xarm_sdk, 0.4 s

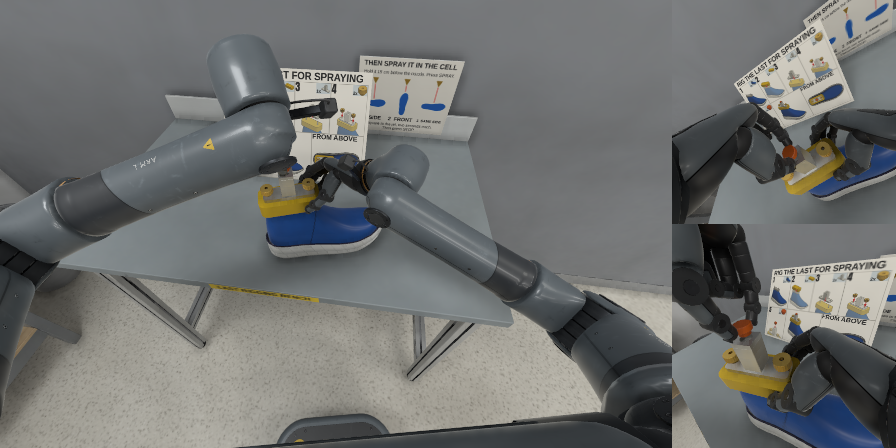R 552 23 166, -9 70 -71, 99 12 -1, 52, tips 16 14 124, 27 81 125, 6 82 125, -15 75 121. L 549 66 259, 0 1 -100, -99 -14 0, 7, tips 16 -30 123, 25 -62 125, 6 -45 64, -14 -43 56. Base. Head -4 51. Camera 126 -5 594, 63 -4 -78, -7 -100 0
right.set_servo_cartesian([551.9, 23.1, 166.0, -179.5, -44.6, 96.7])
right.set_gripper_position(456)
right.move_thumb(16.3, 13.8, 123.5)
right.move_index(26.7, 81.4, 124.6)
right.move_middle(5.6, 82.2, 124.6)
right.move_ring(-15.1, 75.5, 121.3)
left.set_servo_cartesian([549.0, 65.7, 259.2, 180.0, 0.3, -82.1])
left.set_gripper_position(61)
left.move_thumb(16.4, -30.0, 123.3)
left.move_index(24.8, -61.7, 124.5)
left.move_middle(5.6, -45.0, 63.6)
left.move_ring(-13.6, -43.1, 56.4)
base.move(0.0, 0.0, 0.0)
head.move(-4.1, 51.1)

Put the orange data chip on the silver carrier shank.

right.set_servo_cartesian([551.9, 23.2, 165.8, -179.6, -44.6, 96.9])
right.set_gripper_position(326)
right.move_thumb(20.9, 53.7, 111.6)
right.move_index(24.7, 56.9, 119.4)
right.move_middle(5.6, 67.8, 121.4)
right.move_ring(-15.4, 75.9, 121.3)
left.set_servo_cartesian([548.2, 65.6, 253.3, 180.0, 0.3, -82.1])
left.set_gripper_position(0)
left.move_thumb(22.1, -52.5, 115.8)
left.move_index(22.9, -40.0, 115.4)
left.move_middle(5.6, -45.1, 63.6)
left.move_ring(-13.5, -43.2, 56.4)
head.move(-3.9, 51.0)
